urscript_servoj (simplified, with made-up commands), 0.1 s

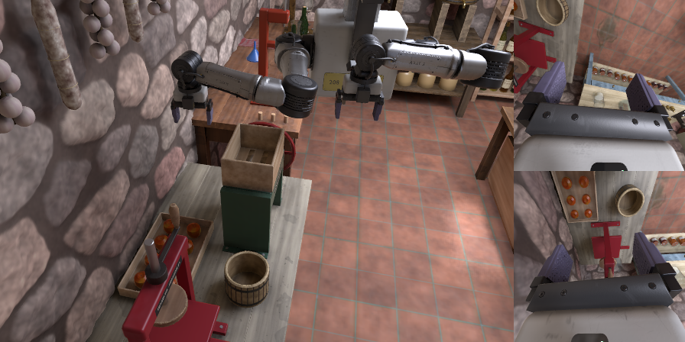R joints 93 -9 80 112 84 99 77, 369 -522 1315, 0 0 -100, 0 100 0, 94. L joints 108 12 -85 95 109 -97 86, 447 -36 1411, 0 0 -100, 0 100 0, 94. Torso joints 554. Base. Camera 1421 -229 1982, -77 -7 -64, -9 100 1
right: servoj([1.6158, -0.1648, 1.3904, 1.9571, 1.4577, 1.7275, 1.3368])
right: rq_move(0)
left: servoj([1.8925, 0.2094, -1.4749, 1.6654, 1.9017, -1.6970, 1.4941])
left: rq_move(0)
set_torso([0.554])
set_base([0.000, 0.000, 0.0000])

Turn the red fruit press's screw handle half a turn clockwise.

set_base([0.008, -0.001, 0.0959])
